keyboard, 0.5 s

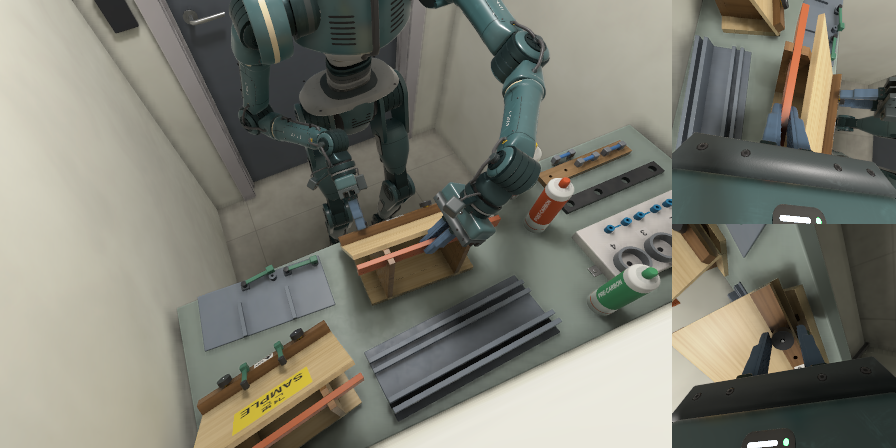R -14 774 460, 27 57 -77, 1 80 60, 36. L 121 648 331, -55 81 -18, -32 -1 95, 9. Base. Camera 842, -8 86 51, 100 10 0

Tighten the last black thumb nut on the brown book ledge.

R> r1 k4 q9 j13 x1 L> x9
